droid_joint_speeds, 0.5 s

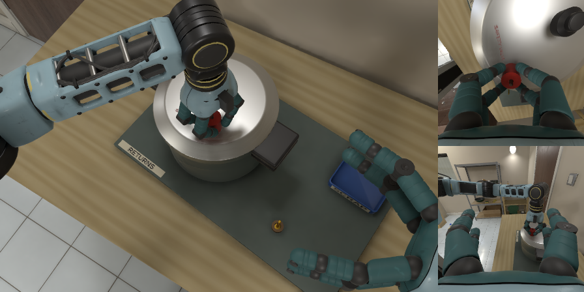R joints 33 19 -1 102 -74 89 -134, 476 -90 436, -1 100 -7, 100 1 -4, 112, tips 19 -66 131, 19 66 131, -19 66 131, -19 -66 131. L joints 78 20 -73 61 74 -95 -157, 588 132 212, 0 0 -100, 96 -28 0, 14, tips 19 14 130, 19 -16 130, -19 -13 130, -19 14 131. Torso joints 794. Base. Camera 344 -61 807, 32 24 -92, 52 -86 -5

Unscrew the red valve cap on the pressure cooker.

[0.00, 0.00, 0.00, 0.00, 0.00, 0.00, 0.00, 0.00, 0.000, 0.000, 0.000, 0.000, 0.000, 0.000, 0.000, 0.000, 0.000, 0.000, 0.000, 0.000, 0.00, 0.00, 0.00, 0.00, 0.00, 0.00, 0.00, 0.91, -0.001, 0.001, 0.002, 0.000, 0.009, -0.001, 0.000, 0.003, 0.001, 0.000, -0.005, 0.000, 0.000, 0.000, 0.000, 0.000]
